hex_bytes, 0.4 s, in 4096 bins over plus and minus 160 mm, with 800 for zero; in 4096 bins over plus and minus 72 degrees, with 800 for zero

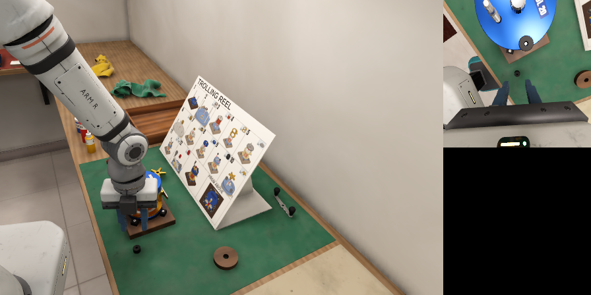R -162 556 495, -1 100 0, 99 1 11, 35. Base. Camera 1450, 4 55 83, 100 -7 0

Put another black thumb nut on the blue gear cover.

7F07F59DE8037FF6EEAF8800800800
